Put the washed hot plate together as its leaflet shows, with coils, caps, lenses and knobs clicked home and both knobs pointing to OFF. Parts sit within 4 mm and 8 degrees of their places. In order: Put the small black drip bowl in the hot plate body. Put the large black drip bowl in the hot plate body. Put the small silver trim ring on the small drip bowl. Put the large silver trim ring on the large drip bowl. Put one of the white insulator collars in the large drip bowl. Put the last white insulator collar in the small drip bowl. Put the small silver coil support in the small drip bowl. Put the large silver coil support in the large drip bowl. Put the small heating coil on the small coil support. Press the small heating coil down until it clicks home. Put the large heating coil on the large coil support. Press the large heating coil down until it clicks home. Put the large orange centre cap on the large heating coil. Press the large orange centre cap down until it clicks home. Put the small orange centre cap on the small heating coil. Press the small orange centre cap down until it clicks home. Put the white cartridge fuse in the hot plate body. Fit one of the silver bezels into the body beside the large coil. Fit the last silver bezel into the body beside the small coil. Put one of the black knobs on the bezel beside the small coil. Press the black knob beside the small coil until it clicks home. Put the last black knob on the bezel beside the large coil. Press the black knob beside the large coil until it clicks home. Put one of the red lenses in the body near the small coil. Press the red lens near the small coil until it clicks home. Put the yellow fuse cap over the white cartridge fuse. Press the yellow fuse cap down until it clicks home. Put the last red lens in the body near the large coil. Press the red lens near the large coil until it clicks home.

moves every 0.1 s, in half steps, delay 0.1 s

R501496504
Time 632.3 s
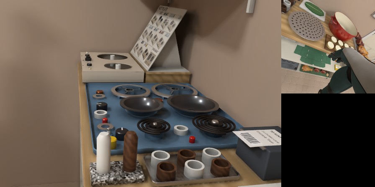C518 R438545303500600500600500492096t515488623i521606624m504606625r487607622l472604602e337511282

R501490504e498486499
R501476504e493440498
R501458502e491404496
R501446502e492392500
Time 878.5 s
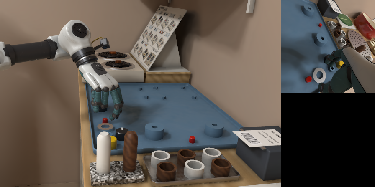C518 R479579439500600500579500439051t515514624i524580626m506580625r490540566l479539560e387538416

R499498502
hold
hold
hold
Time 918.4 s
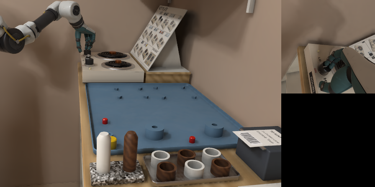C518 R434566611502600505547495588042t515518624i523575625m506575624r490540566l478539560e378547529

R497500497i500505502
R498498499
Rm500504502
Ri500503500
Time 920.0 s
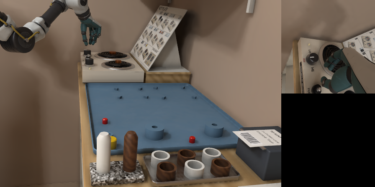C518 R444557598500600500544500590015t516535622i523566624m506565623r490540565l479539559e390546523

R518494474500498500500t499489503i501504501m500505502r500500502l500500501
Rr500500502
Rm500506502
hold
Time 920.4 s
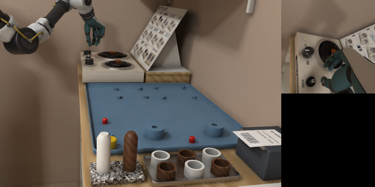C518 R447557595500600500543500590028t515526624i524569625m506569625r490540566l479539559e393546519

hold
B500500499
B499500492
B497500480
R497496497 B494500465
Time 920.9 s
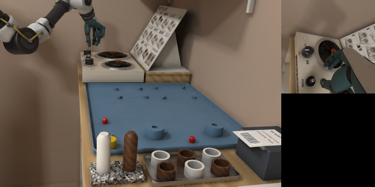C518 R448557593500600500545500589030t515524625i524569625m506569625r490540566l479539560e393546517

B491499452
B490499441
B489500434
B488500429
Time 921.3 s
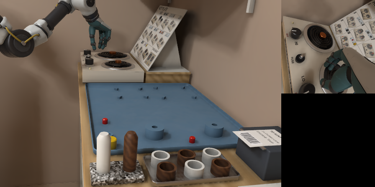C518 R459557566500600500558500581030t515524625i524569625m506569625r490540566l479539560e392546498

B488500429
B488500430
B489500435
B491499443
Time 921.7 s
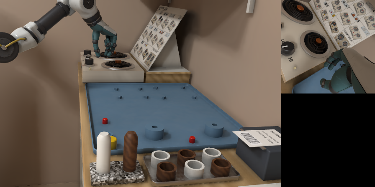C518 R467557529500600500574500567030t515524625i524569625m506569625r490540566l479539560e387546477

B493499454
B495500468
B497500483
hold
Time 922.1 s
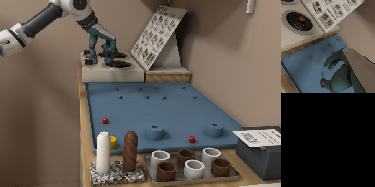C518 R468557505500600500582499557030t515524625i524569625m506569625r490540566l479539560e384546466

hold
hold
hold
hold
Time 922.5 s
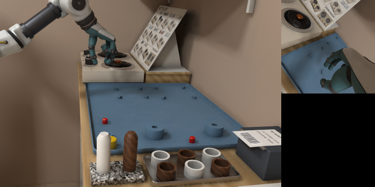C518 R468557506500600500582500557030t515524625i524569625m506569625r490540566l479539560e384546467

hold
hold
hold
R500502484
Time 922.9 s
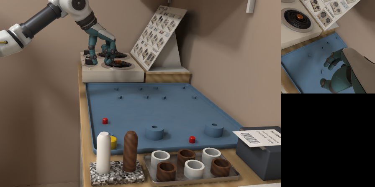C518 R468557506500600500582500557030t515524625i524569625m506569625r490540566l479539560e384546466

R504506463500498500500
R509514435500496500500
R511520414500494500500
R512526399500494500500
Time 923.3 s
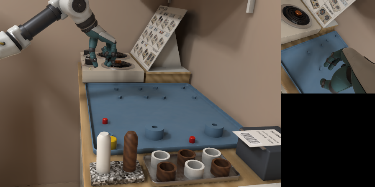C518 R470559497500600500581500559030t515524625i524569625m506569625r490540566l479539560e385546453

R512526395500494500500
R514526392500494500500
R516528392500494500500
R515530390500494500500
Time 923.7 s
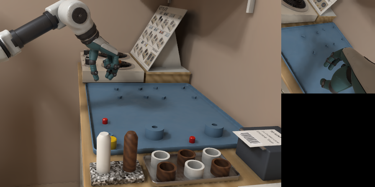C518 R473565475500600500578500562030t515524625i524569625m506569625r490540566l479539560e385542431

R514530392499494498500
R512534401499494498500
R511538414500494500500
R507540444500496500500
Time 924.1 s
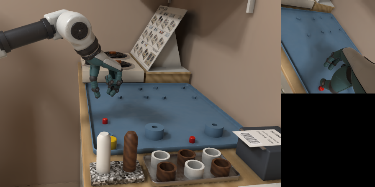C518 R477573454500600500576500566030t515524625i524569625m506569625r490540566l479539560e383534416

R503536472
R500522492
hold
hold
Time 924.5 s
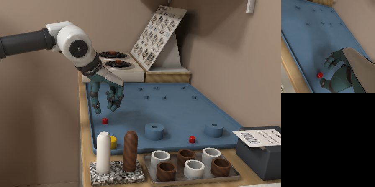C518 R478579449500600500575500567030t515524625i524569625m506569625r490540566l479539560e383534416

hold
hold
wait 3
R497506503500498500500
R497518503
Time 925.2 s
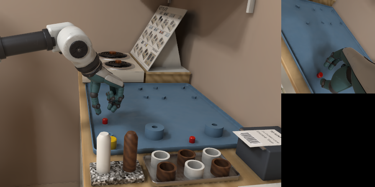C518 R478580449500600500574500567030t515524625i524569625m506569625r490540566l479539560e383535416

R497526503
R499524502t500507500i500496500m500495500
R499520502
R498514501t500506500i500496500m500495500
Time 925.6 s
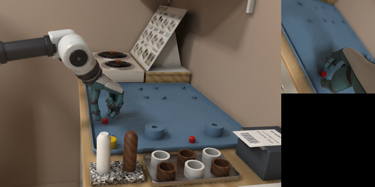C518 R478585449500600500574500567020t515530625i524566625m506565625r490540566l479539560e383537418

R496510501t500506500i500496500m500495500
R496504501t500505500i500496500m500495500
Rt500505500i500496500m500495500
R498498501t500504500i500495500m500495500
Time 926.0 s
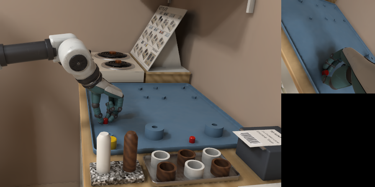C518 R478587449500600500574500567011t515535625i524562625m506560626r490540566l479539560e382537419

Rt500500499i500495500m500499499
Rt500500499i500497500m500500499
Rt500507498i499499499m500497498r500500499
Rt501511497i499499499m500495499r500500497l501500497
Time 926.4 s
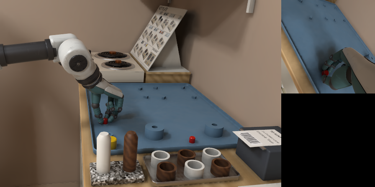C518 R478587449500600500574500567010t515534624i524559625m506559625r490540566l479539560e382537419

Rt501509498m500496499
Rr500500497
Ri499497499r500500497l500500497
hold
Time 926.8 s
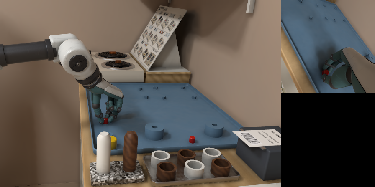C518 R478587449500600500574500567008t516536624i524560625m506559626r490540562l479539556e382537419

hold
R497478505r500501498l500501499
R495462512500498500500
R489450536500494500500
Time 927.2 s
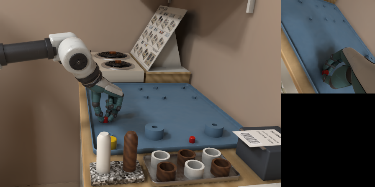C518 R478584450500600500574500567008t516536624i523560625m506559626r490541560l479540554e383536418

R481450566500490500500
R474454594500486500500t500506498r500501499l500501499
R470464608500484500500
R469472612500484500500
